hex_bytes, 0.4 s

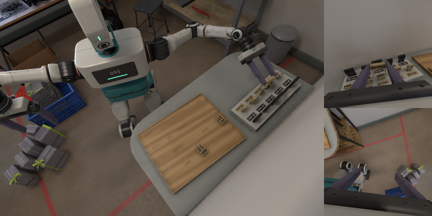R -589 601 289, 0 100 0, -97 0 -23, 128. L 444 701 534, 46 42 -79, -87 1 -50, 57. Base. Camera 833, -9 87 49, 99 11 0

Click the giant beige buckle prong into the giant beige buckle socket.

8008008008008008000007C25197FF9B799F768A1D800800800
